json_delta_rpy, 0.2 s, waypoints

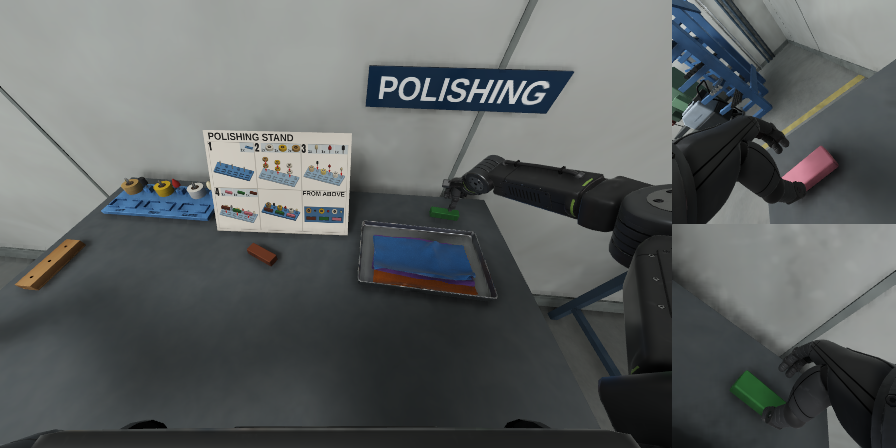R 670 -367 66, 0 0 -100, 97 -22 0, 48, tips 12 9 104, 20 69 105, 5 70 105, -9 34 55, -18 33 50. L 223 811 65, 0 0 -100, 4 -100 0, 47, tips 13 -10 104, 20 -70 105, 5 -69 105, -8 -34 56, -18 -33 50. Base. Head 0 48. Camera 132 1 558, 67 0 -74, 0 -100 0

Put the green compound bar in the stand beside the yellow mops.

{"right": {"position": {"x": 0.1, "y": -0.2, "z": -6.4}, "rotation": {"roll": -0.1, "pitch": -0.2, "yaw": 0.0}, "grip": 0.60, "thumb": {"thumb_x": 0.1, "thumb_y": -0.2, "thumb_z": 0.0}, "index": {"index_x": 0.0, "index_y": -0.7, "index_z": 0.0}, "middle": {"middle_x": 0.0, "middle_y": 0.1, "middle_z": 0.0}, "ring": {"ring_x": 0.0, "ring_y": -0.3, "ring_z": 0.0}, "little": {"little_x": 0.2, "little_y": 0.0, "little_z": 0.1}}, "left": {"position": {"x": -0.2, "y": 0.0, "z": -5.2}, "rotation": {"roll": 0.1, "pitch": 0.0, "yaw": 0.0}, "thumb": {"thumb_x": 0.1, "thumb_y": 0.2, "thumb_z": 0.0}, "index": {"index_x": 0.0, "index_y": -0.2, "index_z": 0.0}, "middle": {"middle_x": 0.0, "middle_y": -0.1, "middle_z": 0.0}, "ring": {"ring_x": -0.1, "ring_y": -0.1, "ring_z": -0.5}, "little": {"little_x": 0.2, "little_y": 0.1, "little_z": 0.0}}, "base": {"forward": -0.1, "left": -0.2, "turn_left": 0.0}}
